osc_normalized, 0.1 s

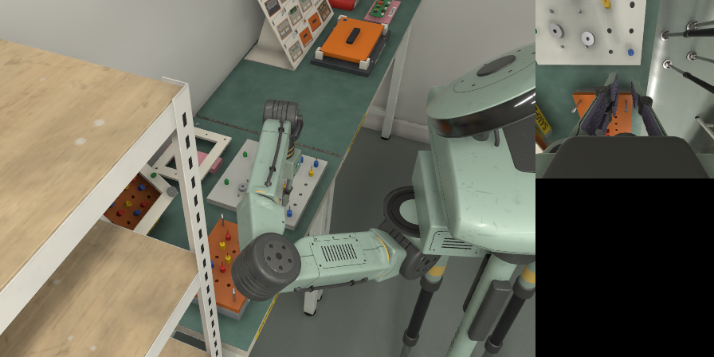R 505 -176 104, 1 0 -100, -95 32 0, 21. Base. Camera 451 755 1094, 6 -71 -71, -100 -8 0

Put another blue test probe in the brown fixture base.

[-0.037, -0.048, -0.059, 0.000, 0.000, 0.000, 0.65, 0.000, 0.000, 0.000]
